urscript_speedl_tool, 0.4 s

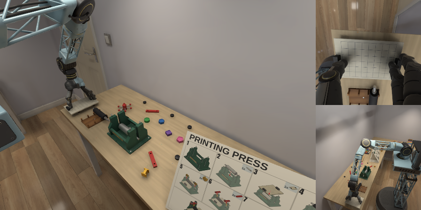R -567 582 938, 0 100 0, 68 0 73, 123, tips 0 -74 181, 30 94 177, 0 72 187, -30 90 178. Base. Camera 640, -2 56 83, 100 3 0

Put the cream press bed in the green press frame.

speedl(in_tool([-0.032, 0.004, -0.111, 0.00, 0.00, 0.00]), a=5)
rq_move(0)
set_thumb([0.000, -0.014, -0.008])
set_index([0.000, -0.009, 0.002])
set_middle([0.000, 0.010, -0.011])
set_ring([0.000, 0.000, 0.000])
set_base([0.000, 0.000, 0.000])
